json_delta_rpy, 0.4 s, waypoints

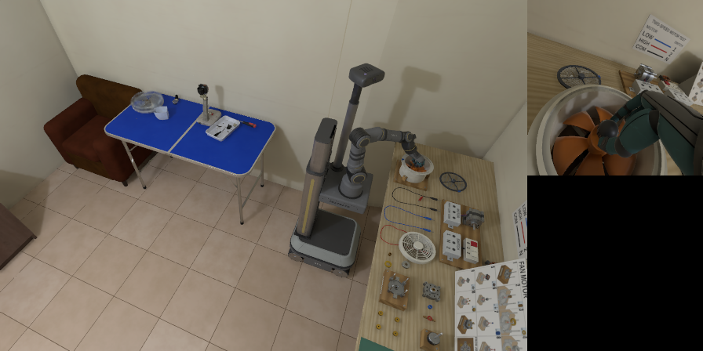R 381 192 106, 18 28 -94, 85 -53 0, 15, tips 13 20 104, 13 59 105, 5 38 53. Base. Camera -9 -1300 1421, -24 61 -75, 93 37 0

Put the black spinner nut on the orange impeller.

{"arm": {"position": {"x": -0.9, "y": 0.5, "z": -8.1}, "rotation": {"roll": -0.1, "pitch": -0.1, "yaw": -1.9}, "grip": 0.00, "thumb": {"thumb_x": 1.1, "thumb_y": 13.6, "thumb_z": -3.0}, "index": {"index_x": 1.5, "index_y": -13.6, "index_z": -3.3}, "middle": {"middle_x": 0.0, "middle_y": -0.5, "middle_z": 0.7}}, "base": {"forward": 0.0, "left": -0.1, "turn_left": 0.0}}
